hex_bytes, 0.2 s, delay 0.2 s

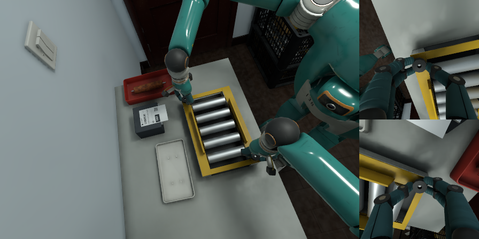R -63 672 397, 1 100 0, -61 1 79, 19, tips 0 -19 145, 12 16 146, -12 18 146. L 185 670 150, -1 100 0, -100 -1 6, 19, tips 0 20 145, 12 -17 146, -12 -14 146. Base. Camera 1547, -12 90 41, 99 13 0

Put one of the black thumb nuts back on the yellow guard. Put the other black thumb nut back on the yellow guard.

8018047F681D808D2CF778008008008008008008008008007FA7FF802804801D24F75800800800800800800800800800800800800
